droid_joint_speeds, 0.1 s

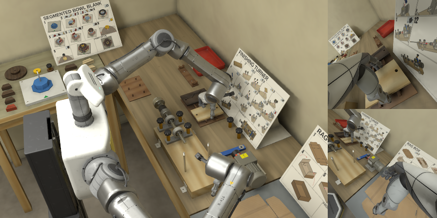R joints 52 89 -41 118 -80 64 -159, 478 -264 247, -22 12 -97, 89 44 -15, 89, tips 10 -2 134, 25 103 136, 6 104 135, -12 104 131. L joints 93 48 -121 76 -91 80 -37, 634 352 30, 0 2 -100, 14 -99 -2, 84, tips 11 -3 134, 26 -102 136, 7 -103 135, -11 -44 64. Torso joints 708. Base. Camera 127 -1173 1492, 14 73 -66, 96 -26 -9

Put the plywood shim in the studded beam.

[0.00, 0.00, 0.00, 0.00, 0.00, 0.00, 0.00, 0.14, 0.000, 0.000, 0.000, 0.000, 0.000, 0.000, 0.000, 0.000, 0.000, 0.000, 0.000, 0.000, 0.02, 0.02, 0.00, 0.03, 0.00, 0.01, 0.00, 0.34, 0.000, 0.000, 0.000, 0.000, 0.000, 0.000, 0.000, 0.000, 0.000, 0.000, -0.003, -0.010, 0.000, 0.000, 0.000, 0.00]
